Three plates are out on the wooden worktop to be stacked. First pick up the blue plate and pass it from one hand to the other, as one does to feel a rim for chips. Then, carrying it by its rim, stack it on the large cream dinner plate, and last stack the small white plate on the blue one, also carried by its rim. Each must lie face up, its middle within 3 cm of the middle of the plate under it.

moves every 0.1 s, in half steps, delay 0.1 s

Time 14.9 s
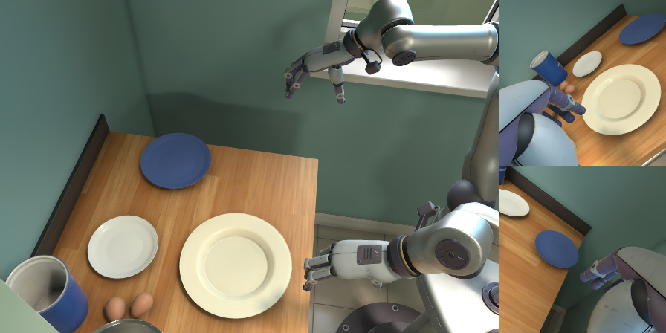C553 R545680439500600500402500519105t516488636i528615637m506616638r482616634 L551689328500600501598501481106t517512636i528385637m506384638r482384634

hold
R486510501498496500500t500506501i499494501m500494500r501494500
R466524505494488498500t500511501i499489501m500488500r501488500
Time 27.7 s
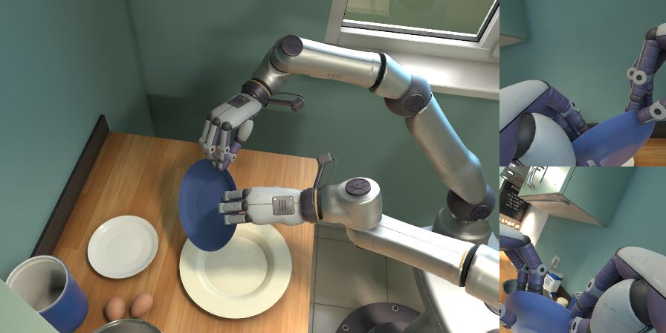C553 R490678383472578444438441448000t517540636i523554638m505552637r488552633 L499685365443574536582547533024t517469637i524428638m506428637r487433634

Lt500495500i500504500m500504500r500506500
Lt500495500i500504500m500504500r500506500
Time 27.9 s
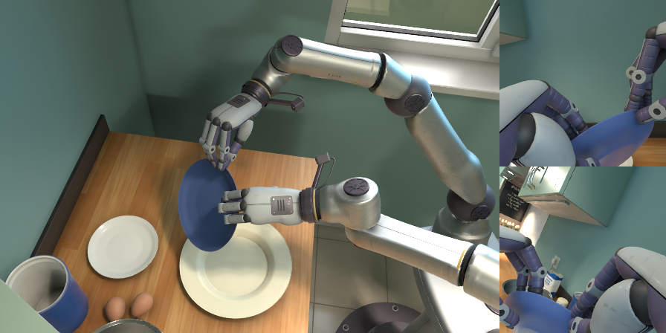C553 R490678383472578444438441448000t517540636i523553638m505552637r488552633 L499685365443574537582546533019t516466637i524431638m505431637r487436634

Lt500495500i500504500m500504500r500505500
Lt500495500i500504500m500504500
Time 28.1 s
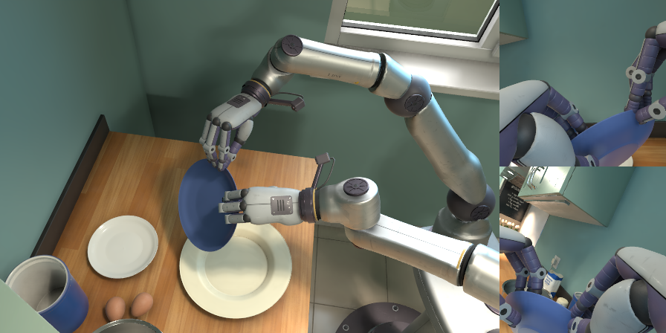C553 R490678383472578444438441448000t517540636i523553638m505552637r488551634 L499686365443574537582547533013t517463637i524433638m505433637r487440634

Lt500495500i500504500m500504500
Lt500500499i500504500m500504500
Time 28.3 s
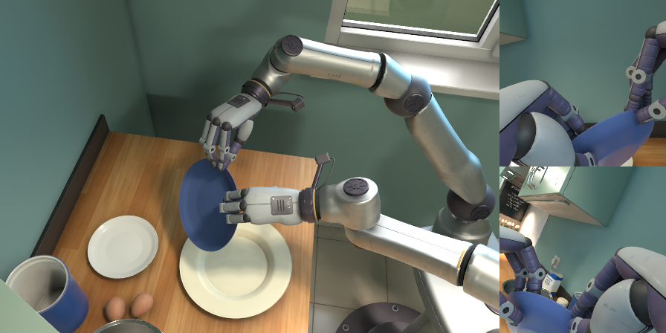C553 R490678383472578444438441448000t517540636i523553638m506552637r488552634 L499686365443574537582547533009t517461637i524436638m506436638r488442634

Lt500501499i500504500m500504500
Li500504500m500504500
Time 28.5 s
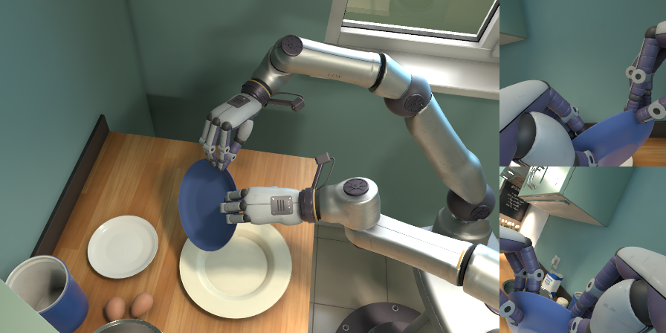C553 R490678383472578444438441448000t517540636i523553638m506552637r488552634 L499686365443574537582547533006t517460637i523438638m506438638r488442635

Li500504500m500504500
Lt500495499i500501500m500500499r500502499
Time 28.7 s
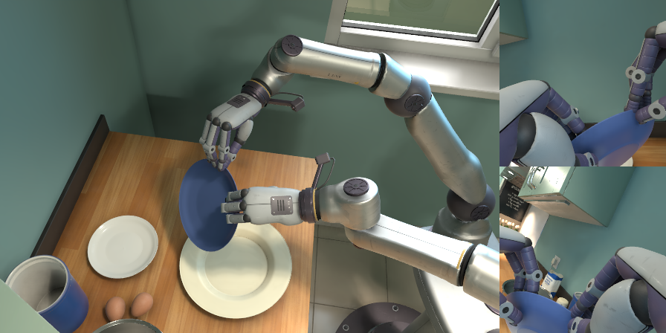C553 R490678383472578444438441448000t517540636i523553638m506552637r488552634 L499686365443574537582547533005t517462637i523441638m505441638r488442634

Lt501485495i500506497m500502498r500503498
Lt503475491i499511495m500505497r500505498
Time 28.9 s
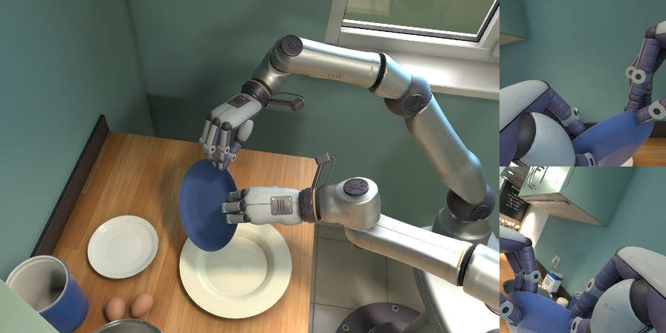C553 R490678383472578444438441448000t517540636i523553638m506552637r488552634 L499686365443574537582547533002t517461636i523442638m506442637r488442634

Lt503473489i499513494m500506497
Li499513494
R500500500t501518494i499486494m500491494 Lm500506497r500506497
